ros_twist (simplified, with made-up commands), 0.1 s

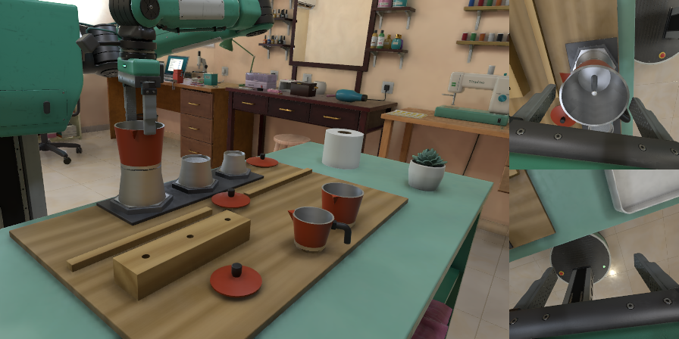R 380 -197 267, 1 0 -100, 0 -100 0, 110. L 428 168 193, 0 0 -100, -99 14 0, 105. Base. Camera 1099 -144 337, -69 65 -31, 67 74 6

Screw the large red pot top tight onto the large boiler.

right_twist: {linear: {x: 0.000, y: 0.000, z: 0.000}, angular: {x: 0.00, y: 0.00, z: 0.00}}
right_gripper: {position: 0.110}
left_twist: {linear: {x: 0.002, y: 0.001, z: -0.024}, angular: {x: 0.01, y: 0.01, z: 0.12}}
left_gripper: {position: 0.105}
cmd_vel: {linear: {x: 0.000, y: 0.000}, angular: {z: 0.00}}
